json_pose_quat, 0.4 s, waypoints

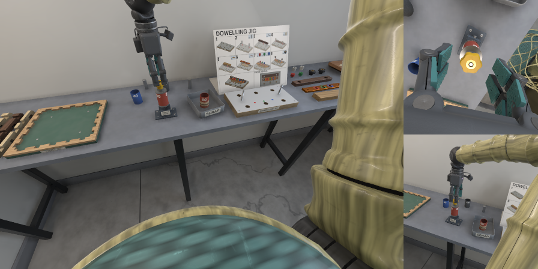R 698 0 184, 1 0 -100, -99 -12 -1, 69. Camera 127 -21 453, 65 -17 -74, -26 -97 0
{"arm": {"position": [0.698, 0.000, 0.184], "rotation": [0.002, -0.748, 0.664, -0.002], "gripper": 0.069}}

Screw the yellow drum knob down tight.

{"arm": {"position": [0.670, -0.009, 0.235], "rotation": [0.116, -0.742, 0.657, -0.066], "gripper": 0.089}}
